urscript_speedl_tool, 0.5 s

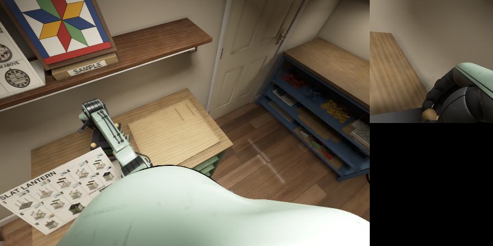R -508 748 466, 0 100 -1, -85 0 52, 16, tips 20 39 148, 30 73 150, 8 75 150, -13 50 71. Base. Camera 936, 0 83 55, 100 0 0

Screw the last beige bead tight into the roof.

speedl(in_tool([0.000, -0.001, 0.000, 0.00, -0.01, 1.17]), a=5)
rq_move(253)
set_thumb([0.000, 0.000, 0.000])
set_index([0.000, 0.000, 0.000])
set_middle([0.000, 0.000, 0.000])
set_ring([0.000, 0.002, -0.004])
set_base([0.000, 0.000, 0.000])
